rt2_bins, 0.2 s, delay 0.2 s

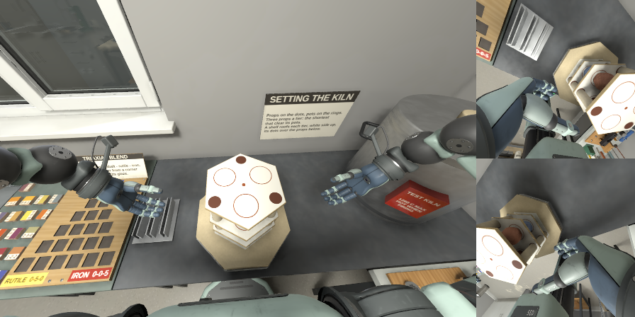R 330 -263 333, -16 97 -18, 3 -17 -98, 75, tips 12 -5 105, 18 83 106, 3 83 105, -11 83 102. L 329 178 333, -12 -95 -29, -4 -29 96, 75, tips 13 5 105, 18 -83 105, 3 -83 105, -11 -83 102. Base. Head -4 49. Camera 131 -6 698, 66 -5 -75, -7 -100 0

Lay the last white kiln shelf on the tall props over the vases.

1 128 128 128 128 128 128 19 128 128 128 128 128 128 128 128 128 128 128 128 128 128 128 128 128 128 18 128 128 128 128 128 128 128 128 128 128 128 128 128 128 128 128 128
